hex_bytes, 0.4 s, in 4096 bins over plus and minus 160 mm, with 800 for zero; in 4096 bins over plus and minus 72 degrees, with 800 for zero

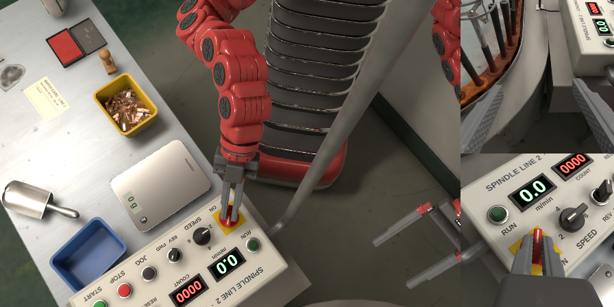R 1 898 195, -11 75 -65, -99 -1 17, 10. L 300 842 96, -70 56 -46, -60 -10 80, 80. Camera 1169, 0 94 34, 100 0 0

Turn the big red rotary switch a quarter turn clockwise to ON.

8007F68027FC8037FC6097FE7F9801800800800000
